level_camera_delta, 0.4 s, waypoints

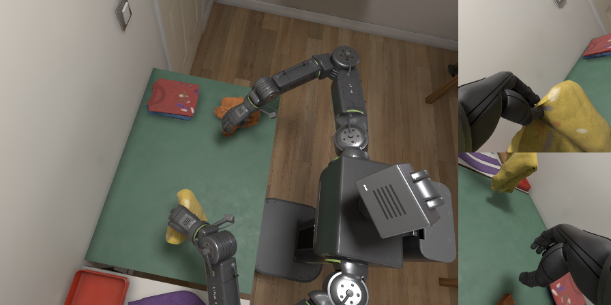R 87 952 463, -8 100 -4, -87 -9 -48, 44, tips 13 11 104, 18 67 105, 3 67 105, -10 68 102, -23 70 91. L -87 854 125, -25 95 19, 76 31 -57, 0, tips 12 -31 104, 18 -44 106, 3 -42 107, -11 -38 103, -24 -40 92. Base. Camera 1155, 6 93 36, 100 -7 0

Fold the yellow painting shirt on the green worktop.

R500500500500500500501t500499500i500500500m500500500r500500500l500501500 L483493506500473502500t506465480i498523488m502514492r500500500l500499500
